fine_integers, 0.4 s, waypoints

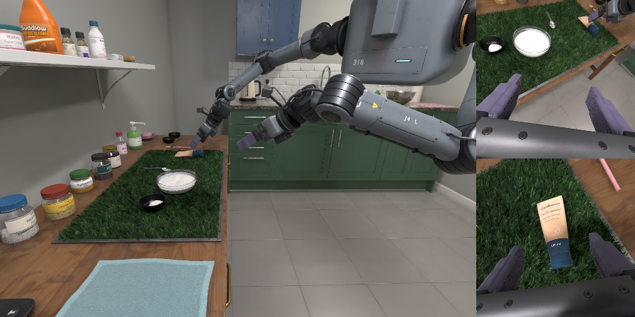R 432 -629 853, 39 -46 -80, -77 -64 0, 93. L 479 -129 989, 20 -78 -59, -96 -29 5, 94. Base. Camera 888 395 1176, -53 -78 -35, -83 56 2
43200,-62923,85267,24931,-11625,8351,9346,47861,-12897,98891,19321,-13931,9316,9400,0,0,0

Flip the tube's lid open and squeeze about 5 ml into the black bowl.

45160,-65215,79056,24946,-11632,8311,6246,47861,-12885,98893,19321,-13931,9313,9400,-9,-10,0
